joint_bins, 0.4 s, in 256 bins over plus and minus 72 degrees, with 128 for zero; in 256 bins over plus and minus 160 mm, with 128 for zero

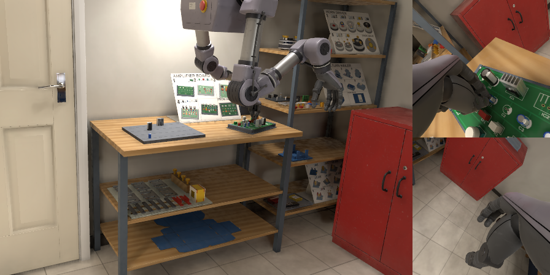R joints -15 3 140 0 -100 0, 313 -288 283, -21 -5 -98, 98 0 -21, 60, tips 15 9 125, 24 84 126, 5 84 125, -14 85 122, -36 84 110. L joints 17 19 57 41 -40 -33, 543 421 64, 5 -1 -100, -98 18 -5, 0, tips 15 -42 124, 21 -53 126, 5 -51 125, -11 -40 66, -27 -38 60. Torso joints 659. Base. Camera -836 -1377 564, 49 83 -27, 87 -50 6

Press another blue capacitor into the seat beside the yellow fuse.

128 128 128 128 128 128 160 128 128 128 128 128 128 128 128 128 128 128 128 128 128 128 128 127 124 130 131 125 1 128 127 127 128 129 128 128 129 128 128 128 124 128 128 125 128 128 128 128
